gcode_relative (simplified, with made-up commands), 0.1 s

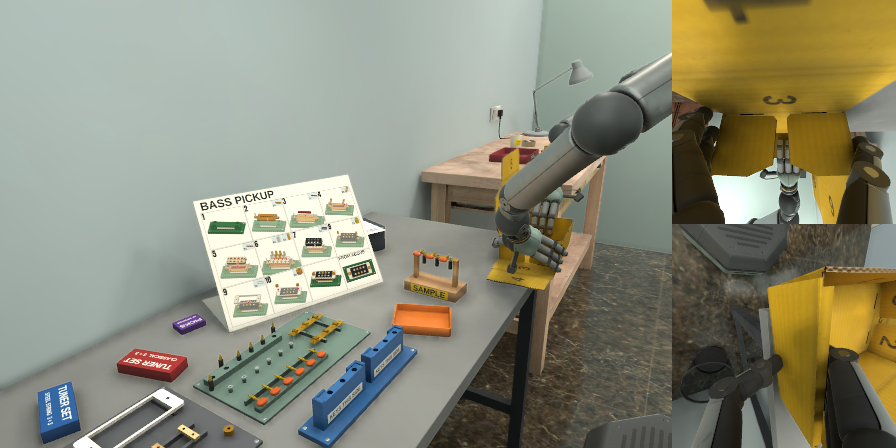R 470 -131 26, -2 49 -87, -5 87 49, 4, tips 0 -9 141, 23 12 146, 0 12 146, -23 12 146. L 457 103 35, 1 -78 -62, 100 -5 7, 126, tips 0 86 139, 23 -84 141, 0 -81 143, -23 -86 139. Base. Camera 179 1352 516, 56 -77 -31, -81 -58 -4

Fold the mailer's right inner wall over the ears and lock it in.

T1 G91 G1 X0.1 Y-0.5 Z-2.2 A0.7 B0.2 C0.0 S0.0
T1 M100 (thumb) 0.0 -1.7 0.8
T1 M100 (index) 0.0 1.2 0.2
